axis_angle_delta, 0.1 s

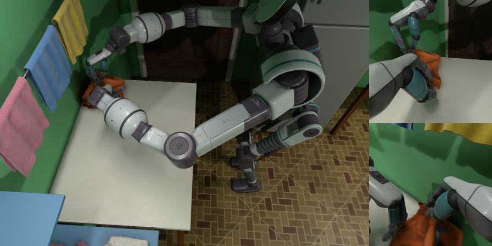R 943 -49 938, 11 36 -93, 92 31 23, 0, tips 21 45 154, 33 61 155, 6 63 153. L 828 39 871, -28 -19 -94, -56 83 0, 33, tips 21 -31 153, 30 -84 155, 6 -85 155. Base. Camera 459 951 1963, 1 -59 -81, -100 -4 1

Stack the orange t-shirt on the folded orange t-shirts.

right position: 0.0 0.0 0.0; thumb: 0.4 2.9 -1.1; index: -0.4 -1.8 -0.8; middle: 0.0 -0.7 -0.3
left position: -0.3 -1.3 -0.3; rotation: 0.05 -0.57 -0.82 9.1; gripper: 3.3; thumb: 0.0 0.0 0.0; index: 0.0 0.0 0.0; middle: 0.0 0.0 0.0
base: 0.0 0.0 0.0
